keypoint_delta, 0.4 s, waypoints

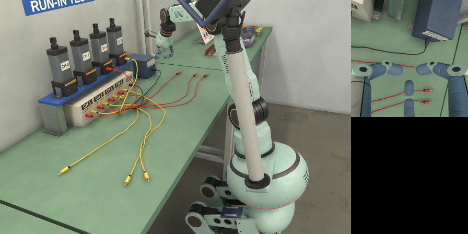R -92 471 1530, -24 89 40, 62 -17 76, 28, tips 0 -22 133, 19 11 133, -19 11 132. Base. Camera 631, -1 48 88, 100 3 0

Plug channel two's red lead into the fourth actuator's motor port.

R559547551540507520574504489t500499500i500500500m500500500 B500500500
